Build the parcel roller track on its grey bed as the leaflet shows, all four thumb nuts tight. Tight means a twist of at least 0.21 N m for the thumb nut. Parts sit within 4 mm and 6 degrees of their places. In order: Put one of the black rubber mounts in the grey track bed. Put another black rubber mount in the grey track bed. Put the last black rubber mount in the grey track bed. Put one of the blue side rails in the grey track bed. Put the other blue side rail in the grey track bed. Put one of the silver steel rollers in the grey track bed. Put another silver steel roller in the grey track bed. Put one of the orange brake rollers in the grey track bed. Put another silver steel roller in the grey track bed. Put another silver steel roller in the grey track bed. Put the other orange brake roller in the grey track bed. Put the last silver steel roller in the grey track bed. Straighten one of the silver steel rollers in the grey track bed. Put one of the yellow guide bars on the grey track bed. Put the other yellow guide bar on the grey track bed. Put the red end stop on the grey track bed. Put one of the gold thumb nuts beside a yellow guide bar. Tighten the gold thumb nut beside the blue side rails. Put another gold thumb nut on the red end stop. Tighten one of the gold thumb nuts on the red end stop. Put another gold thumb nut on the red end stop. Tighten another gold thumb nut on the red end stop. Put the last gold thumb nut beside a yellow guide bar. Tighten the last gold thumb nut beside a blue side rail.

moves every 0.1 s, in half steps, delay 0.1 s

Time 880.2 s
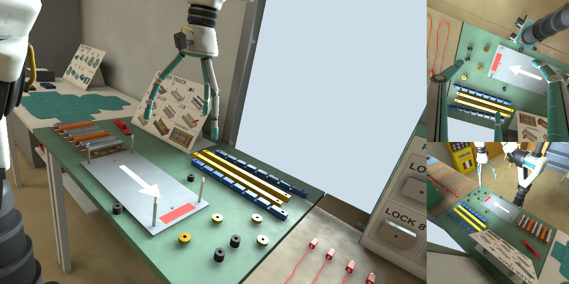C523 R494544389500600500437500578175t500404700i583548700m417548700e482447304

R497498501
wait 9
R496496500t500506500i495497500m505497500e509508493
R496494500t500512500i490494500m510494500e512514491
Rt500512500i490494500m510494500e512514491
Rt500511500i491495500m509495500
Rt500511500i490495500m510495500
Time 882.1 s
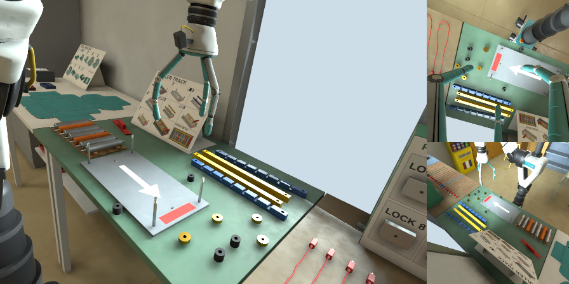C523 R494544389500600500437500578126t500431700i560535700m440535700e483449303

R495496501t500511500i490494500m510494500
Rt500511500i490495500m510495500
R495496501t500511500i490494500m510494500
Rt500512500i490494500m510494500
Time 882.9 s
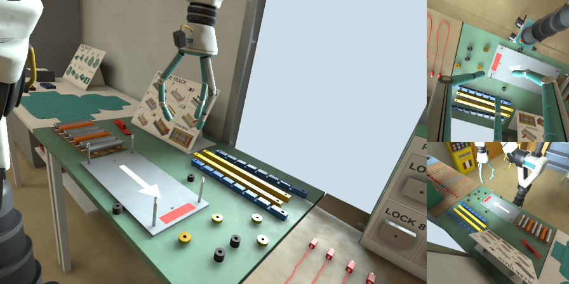C523 R493544389500600500437500578067t500462700i535520700m465520700e483449303

Rt500506500i489494500m511494500
Rt500506500i495497500m505497500
R496496500t500503499i497498499m503498499
Rt500514497i487492496m513492496
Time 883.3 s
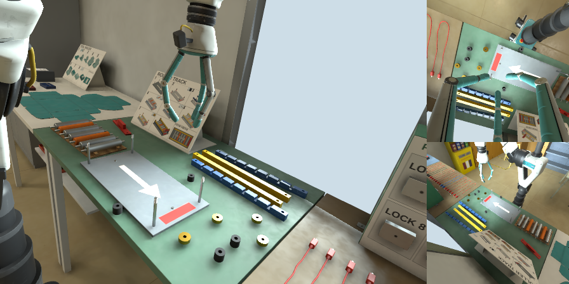C523 R494544389500600500437500578043t500472700i524514700m476514700e483449303

R496494500t500501500i499499500m501499500e501514491
Re499524490
Re497534489
Rt500498500e497540489
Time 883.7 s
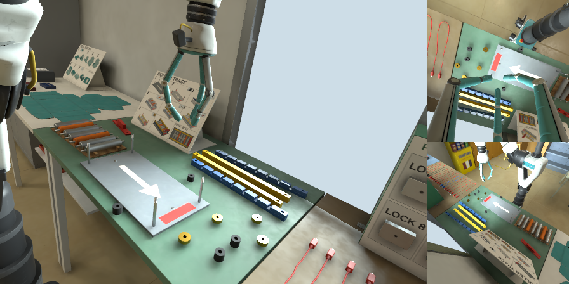C523 R493543389500600500437500578037t500475699i522512699m478512699e482451302

Re497542489
R497498501e499540490
Re500536493
R497500501
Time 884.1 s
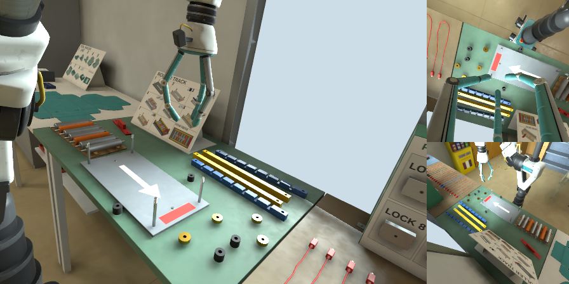C523 R494543389500600500437500578040t500474699i523513700m477513700e481458301

Re503518495
hold
hold
hold
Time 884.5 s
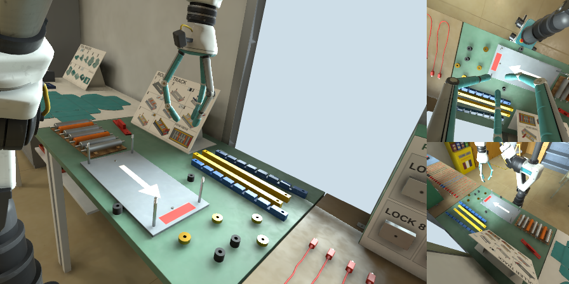C523 R493543389500600500437500578040t500474699i523513700m477513700e481459301

hold
B495498500
B483494500
B469489500
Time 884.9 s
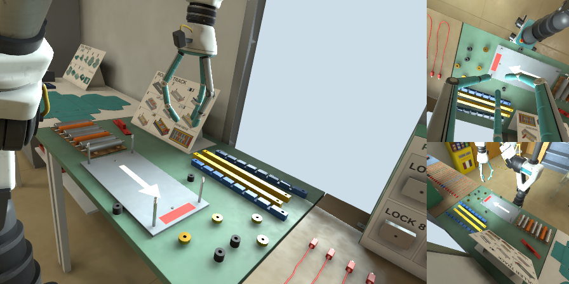C523 R492544387499600500437500578040t500474699i523513700m477513700e480460298

B457485500
B450482500
B447482500
B450483499
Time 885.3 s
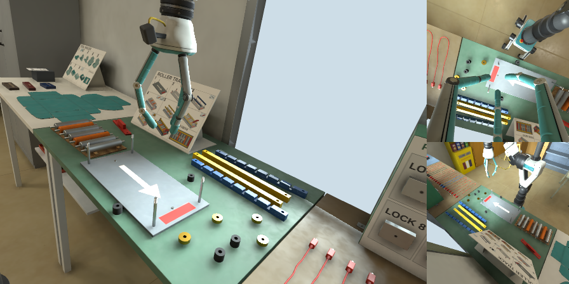C523 R481543367500600500437500578040t500474699i523513700m477513700e468460279

B457486499
B469490500
B484495500
hold
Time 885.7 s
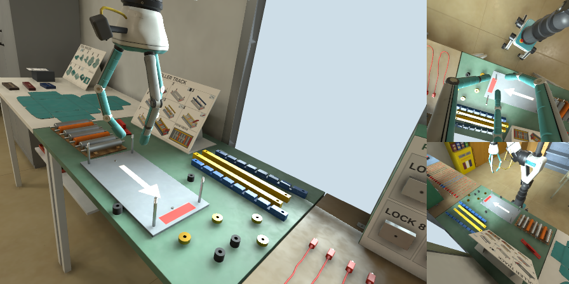C523 R473543354500600501437499578040t500474699i523513700m477513700e460459268

hold
hold
hold
hold
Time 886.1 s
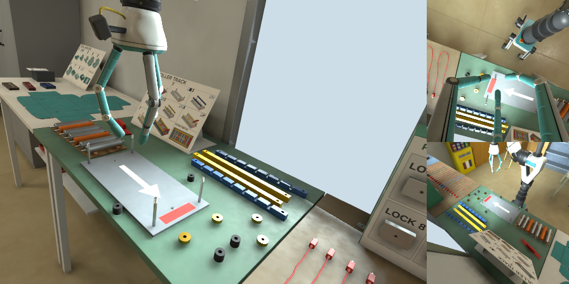C523 R472543356500600500437500578040t500474699i523513700m477513700e460459268

hold
hold
hold
hold
